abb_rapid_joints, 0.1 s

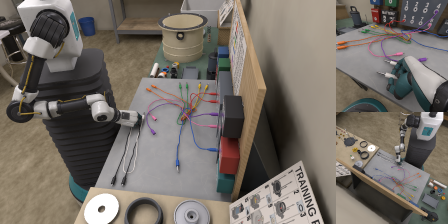R joints -39 16 128 29 -41 23, 266 -194 787, 11 52 -85, 98 -18 1, 1, tips 18 34 106, 19 57 108, 7 43 66, -10 41 60, -21 40 54. Torso joints 379. Base. Camera 341 -1115 1583, 9 76 -64, 99 -16 -5
MoveAbsJ [-38.6,16.2,127.6,29.0,-40.9,23.0], vmax, fine, tool0;
g_MoveTo 0.6;
Set_thumb [18.2,34.4,106.2];
Set_index [18.6,56.7,107.6];
Set_middle [6.7,43.4,66.4];
Set_ring [-10.1,40.6,60.0];
Set_little [-21.3,40.1,53.8];
Set_torso [379.4];
Set_base [0.0,0.0,0.0];

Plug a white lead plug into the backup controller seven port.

MoveAbsJ [-38.7,17.4,132.0,24.6,-44.6,30.9], vmax, fine, tool0;
g_MoveTo 0.0;
Set_thumb [19.9,53.6,94.8];
Set_index [22.7,37.5,95.3];
Set_middle [6.6,43.4,64.4];
Set_ring [-10.1,41.6,57.2];
Set_little [-21.3,41.1,51.9];
Set_base [0.1,0.1,0.0];
